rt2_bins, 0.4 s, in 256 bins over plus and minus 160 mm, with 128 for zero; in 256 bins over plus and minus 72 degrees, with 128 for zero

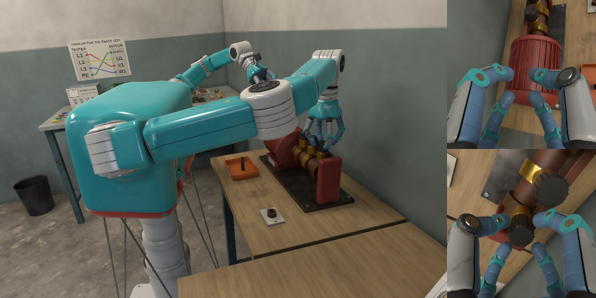R 536 -32 187, 1 0 -100, 100 4 1, 37, tips 0 -25 123, 26 0 123, 0 26 123, -25 0 123. L 419 246 274, 49 -57 -66, -56 -79 26, 28, tips 0 20 123, 20 0 124, 0 -21 123, -21 0 123. Base. Camera 320 -767 505, -8 91 -40, 100 6 -8

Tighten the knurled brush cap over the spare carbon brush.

0 128 128 124 128 129 197 204 128 135 128 124 128 128 128 123 128 134 128 128 128 128 128 128 128 128 198 128 128 128 128 128 128 128 128 128 128 128 128 128 128 128
